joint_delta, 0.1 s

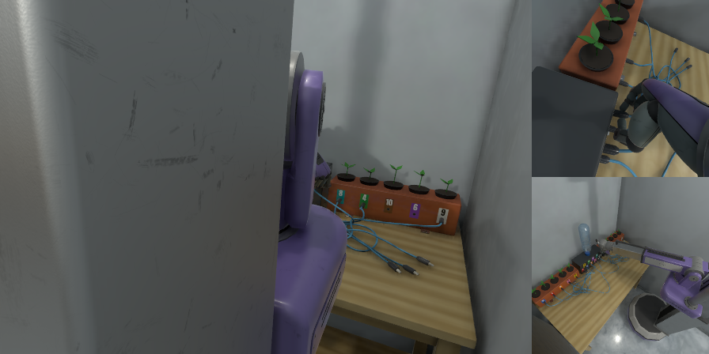R joints -11 81 223 -20 -78 125, 786 84 80, 31 29 -91, -22 -91 -36, 0, tips 12 34 105, 19 60 104, 7 33 70, -8 28 65, -17 31 56. Torso joints 705. Base. Camera -294 -174 444, 89 35 -30, 38 -92 5

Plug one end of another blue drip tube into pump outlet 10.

R496491479481558492509t504494499i498510501m500501510r499502509l499500508
